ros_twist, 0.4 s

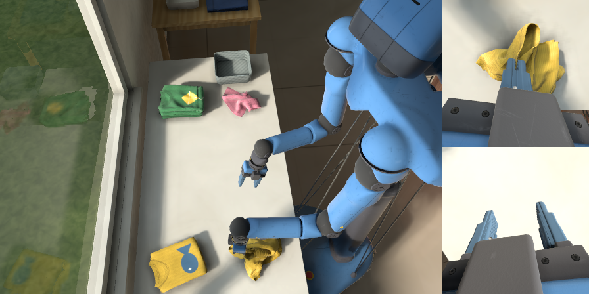R 403 -71 176, 27 14 -95, 96 2 28, 59. L 458 200 121, 0 -1 -100, -19 -98 1, 2. Base. Camera 492 757 1676, 1 -56 -83, -100 5 -5

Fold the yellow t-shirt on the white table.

right_twist: {linear: {x: 0.012, y: 0.065, z: -0.003}, angular: {x: -0.05, y: 0.01, z: 0.39}}
right_gripper: {position: 0.056}
left_twist: {linear: {x: 0.001, y: 0.013, z: 0.002}, angular: {x: -0.07, y: -0.01, z: -0.03}}
left_gripper: {position: 0.000}
cmd_vel: {linear: {x: 0.000, y: 0.000}, angular: {z: 0.000}}
